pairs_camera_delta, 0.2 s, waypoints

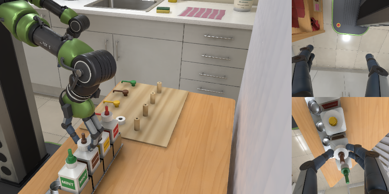R -167 120 747, 5 88 48, 90 16 -39, 32, tips 0 -25 145, 12 22 147, -12 26 147. L -373 -154 1392, -1 86 51, -95 -17 27, 126, tips 0 75 145, 12 -74 147, -12 -74 147. Base. Camera 1394, 1 -86 -50

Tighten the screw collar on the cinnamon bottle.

R: position x=+0 y=+0 z=+0 rotation rx=+0.0 ry=-10.5 rz=-6.6 grip=+10 thumb thumb_x=+0 thumb_y=-6 thumb_z=+0 index index_x=+0 index_y=+8 index_z=+0 middle middle_x=+0 middle_y=+5 middle_z=+0 | L: position x=+0 y=+0 z=+0 | base forward=+0 left=+0 turn_left=+0.0
